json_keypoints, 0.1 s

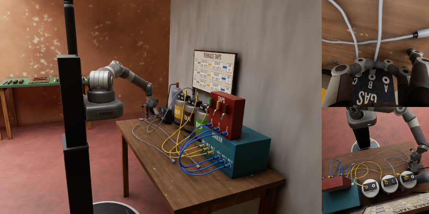R 586 491 47, 20 -12 -97, -8 99 -14, 0, tips 0 -13 159, 30 94 176, 0 6 159, -30 94 177. Base. Camera -149 -1258 696, 40 88 -28, 91 -41 2
{"arm": {"points": [561.8, 506.0, 163.5, 587.1, 481.6, 48.3, 585.6, 501.3, 45.5], "thumb": [0.0, -12.8, 158.5], "index": [30.3, 94.1, 176.2], "middle": [0.0, 5.8, 159.0], "ring": [-30.3, 93.7, 176.7]}, "base": [0.0, 0.0, 0.000]}

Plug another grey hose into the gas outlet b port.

{"arm": {"points": [561.2, 506.8, 171.2, 586.2, 482.2, 56.0, 584.7, 502.0, 53.2], "thumb": [0.0, -1.8, 151.5], "index": [30.3, 89.1, 178.2], "middle": [0.0, -9.2, 150.0], "ring": [-30.3, 88.7, 178.7]}}
